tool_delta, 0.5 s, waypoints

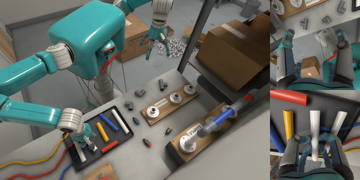R -212 690 190, 0 100 1, -100 0 1, 23, tips 0 -18 121, 19 0 122, 0 19 121, -18 0 121. L 106 464 555, 0 100 0, -50 0 -86, 126, tips 0 73 123, 73 0 123, 0 -73 123, -73 0 123. Base. Camera 1580, 2 83 56, 100 -3 0

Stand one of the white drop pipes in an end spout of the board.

R467415435525490485485t500520488i469500478m500469479r530500479 L500500500 B500500500
